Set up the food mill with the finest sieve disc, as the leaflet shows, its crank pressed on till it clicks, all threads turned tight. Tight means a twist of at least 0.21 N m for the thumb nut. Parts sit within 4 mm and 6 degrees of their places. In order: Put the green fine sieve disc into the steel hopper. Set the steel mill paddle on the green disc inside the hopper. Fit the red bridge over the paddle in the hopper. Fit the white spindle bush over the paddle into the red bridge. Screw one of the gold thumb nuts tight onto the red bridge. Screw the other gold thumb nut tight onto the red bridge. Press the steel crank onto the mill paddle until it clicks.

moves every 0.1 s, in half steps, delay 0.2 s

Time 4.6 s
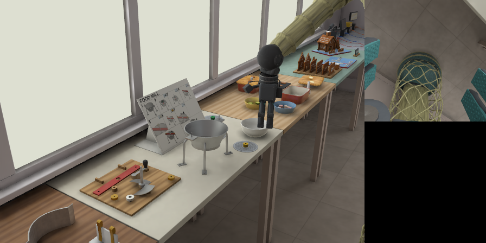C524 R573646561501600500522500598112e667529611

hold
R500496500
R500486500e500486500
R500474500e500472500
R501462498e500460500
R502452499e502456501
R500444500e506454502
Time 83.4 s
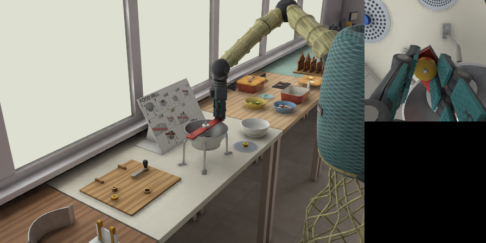C524 R543687679500600500512500401026e629573742

R500498500500606500500
R500498500500606500500e499496498
R500498500500604500500e502500501
R500498500500604500500
R500498500500606500500e500498500
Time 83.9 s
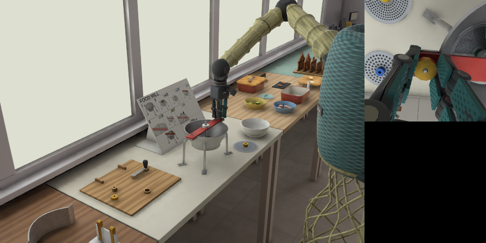C524 R543687679500600500421500439025e629572741

R500498500500606500500
R500498500498606499500e499496498
R500498500498606499500e499496498
R500498500500606500500e502500501
R500498500501604498500
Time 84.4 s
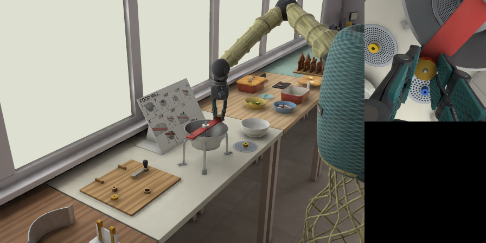C524 R543687679500600500405500532025e629572741

R500498500501604498500e495494496
R500498500500606500500
R500498500500606500500e499494498
R500498500500606500500
R500498500500606500500e499496498
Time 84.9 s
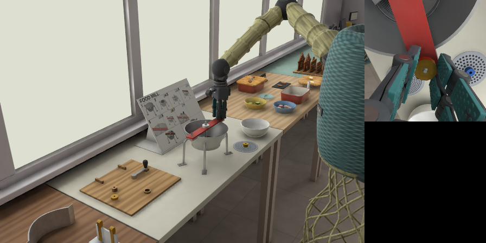C524 R543687679500600500473500596025e629571741

R500498500498606499500
R500498500498604499500e497496497
R500498500500604500500e498496499
R500498500500606500500
R500498500500606500500e499494498
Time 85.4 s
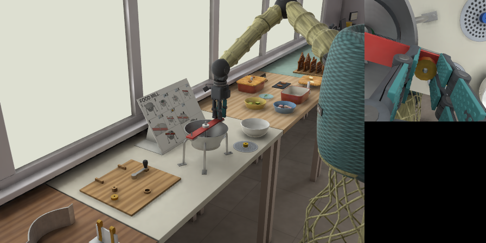C524 R543687679500600500557500582025e628569740

R500498500500604500500
R500498500500606500500e499494498
R500498500498606499500
R500498500498594499500e499494498
R500498500500570500500
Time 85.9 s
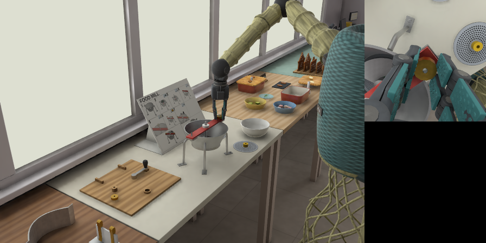C524 R543687679500600500599500489025e627567739

R500498500500544500510e499496498
R500498500500524500500
R500498500500512500500
hold
hold
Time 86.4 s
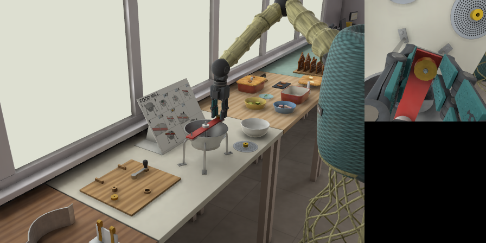C524 R543687679500600500584500445036e627566739

hold
hold
R501498498500456500500e501506502
R501498498502414501500e505510505
R501500498502398501500
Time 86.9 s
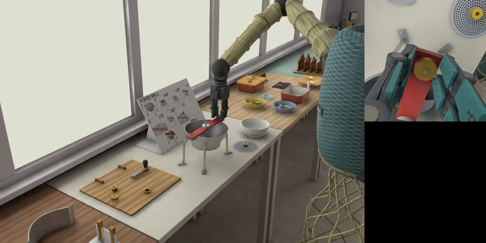C524 R543687679500600500585500447035e627565738

R501500498500398500500e501508502
R501498498500396500500e503510503
R501500498500396500500e507510506
R500500500502396501500
R500498500502398501500e501506502
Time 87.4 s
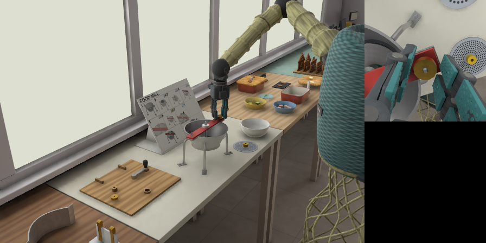C524 R543687679500600500593500537035e628568739

R499498498500398500500
R501500498500396500500e503510503
R501500498500396500500
R501500498500396500500e501508502
R501498498502396501500
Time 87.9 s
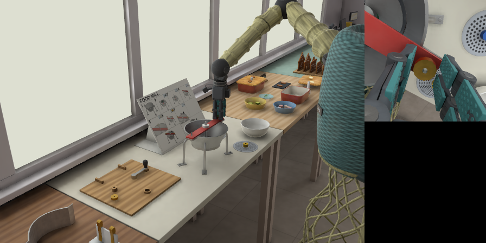C524 R543687679500600500523500597035e628569740

R502500499502396501500e501508502
R501498498500396500500
R500500500500398500500e503508503
R500498500500398500500
R501500498500396500500e501506502
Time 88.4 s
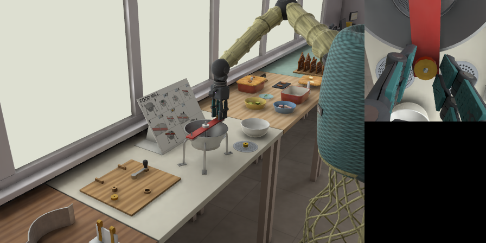C524 R543687679500600500433500575035e628571741

R499498498499396502500
R501500498499396502500e503508503
R501498498502396501500e503506503
R501500498502398501500
R501498498500398500500e500502500
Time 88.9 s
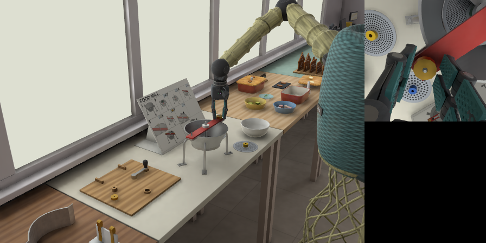C524 R543687679500600500401500488035e629572741

R501498498500396500500
R500500500500398500500e501506502
R500500500500422500500
R500500500500452500479
R501498498500474500500
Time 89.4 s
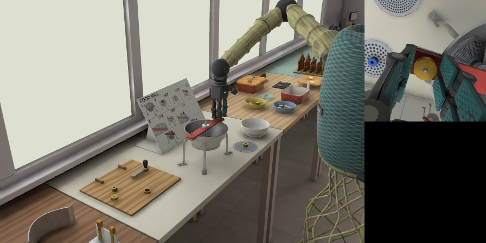C524 R543687679500600500450500413035e629573741

R501500496500488500500
R501500498500528500500e503504503
R501500498500572500500
R501500498500596500500e500498500
R501500498500600500500
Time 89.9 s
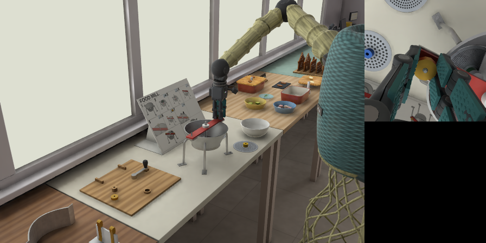C524 R543687679500600500451500413025e629573741

R501498498500600500500e502498501
R501498498500602500500
R501498498500602500500e500498500
R501498498500602500500
R501498498500602500500e502498501
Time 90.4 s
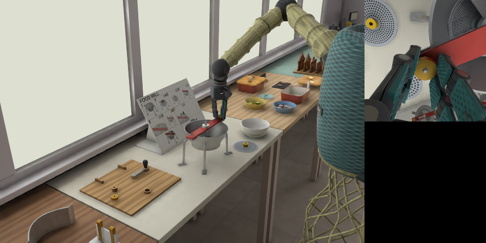C524 R543687679500600500401500487025e629572741

R501498498498602499500
R501498498498600499500e499498498
R501498498500600500500e500498500
R501498498500598500500
R501498498498596499500e499496498
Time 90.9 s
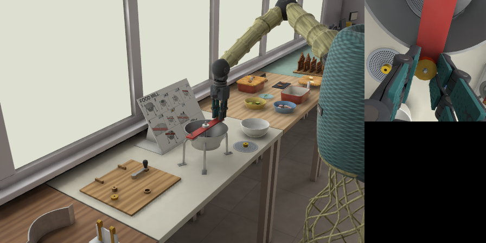C524 R543687679500600500431500572025e629571741

R500498500498590499500e499498498
R500498500498580499500
R500498500498570499500e502502501
R500498500498562499500
R500498500500550500500
